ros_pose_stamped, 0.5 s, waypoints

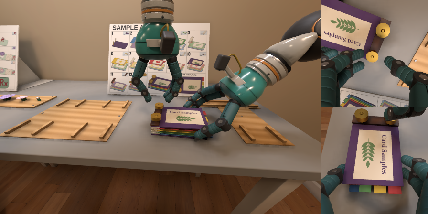R 417 -105 26, 11 67 -73, 99 -9 7, 87, tips 0 -53 146, 12 51 146, -12 50 147. L 453 -11 74, 0 1 -100, -13 99 1, 33, tips 0 25 146, 12 -25 146, -12 -24 146. Base. Head -3 30. Camera 198 -5 187, 87 -4 -50, -5 -100 0
right_pose: {position: {x: 0.4173, y: -0.1047, z: 0.0261}, orientation: {x: -0.677, y: -0.639, z: -0.290, w: 0.221}}
right_gripper: {position: 0.0868}
right_thumb: {thumb_x: 0.0000, thumb_y: -0.0534, thumb_z: 0.1456}
right_index: {index_x: 0.0115, index_y: 0.0513, index_z: 0.1465}
right_middle: {middle_x: -0.0115, middle_y: 0.0496, middle_z: 0.1466}
left_pose: {position: {x: 0.4535, y: -0.0114, z: 0.0744}, orientation: {x: 0.064, y: -0.998, z: -0.004, w: 0.000}}
left_gripper: {position: 0.0328}
left_thumb: {thumb_x: 0.0000, thumb_y: 0.0254, thumb_z: 0.1456}
left_index: {index_x: 0.0115, index_y: -0.0246, index_z: 0.1463}
left_middle: {middle_x: -0.0115, middle_y: -0.0245, middle_z: 0.1462}
base: {forward: 0.0000, left: 0.0000, turn_left: 0.000}
head: {pan: -0.052, tilt: 0.522}

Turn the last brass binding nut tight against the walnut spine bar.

right_pose: {position: {x: 0.4178, y: -0.1043, z: 0.0255}, orientation: {x: -0.677, y: -0.639, z: -0.289, w: 0.221}}
right_gripper: {position: 0.0720}
right_thumb: {thumb_x: 0.0000, thumb_y: -0.0479, thumb_z: 0.1460}
right_index: {index_x: 0.0115, index_y: 0.0475, index_z: 0.1468}
right_middle: {middle_x: -0.0115, middle_y: 0.0450, middle_z: 0.1464}
left_pose: {position: {x: 0.4575, y: -0.0124, z: 0.0513}, orientation: {x: 0.118, y: -0.993, z: -0.004, w: 0.001}}
left_thumb: {thumb_x: 0.0000, thumb_y: 0.0255, thumb_z: 0.1457}
left_index: {index_x: 0.0115, index_y: -0.0255, index_z: 0.1463}
left_middle: {middle_x: -0.0115, middle_y: -0.0243, middle_z: 0.1462}
base: {forward: 0.0001, left: 0.0001, turn_left: 0.000}
head: {pan: -0.056, tilt: 0.518}
